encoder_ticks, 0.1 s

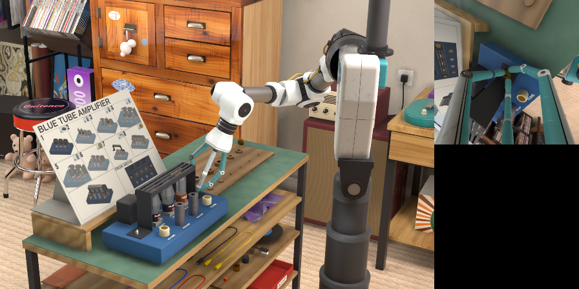R joints 20 55 -34 125 -135 79 78, 454 -186 77, 41 12 -91, -81 51 -29, 16, tips 0 -11 196, 15 3 198, -12 12 200. Torso joints 488. Base. Camera 149 1747 992, 12 -92 -37, -99 -13 1
2281,2675,1658,3470,508,2952,2933,16,0,-11,196,15,3,198,-12,12,200,488,0,0,2048

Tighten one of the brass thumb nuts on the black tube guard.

2288,2679,1650,3459,520,2939,2887,19,0,-13,196,16,4,198,-14,13,199,488,0,0,2048
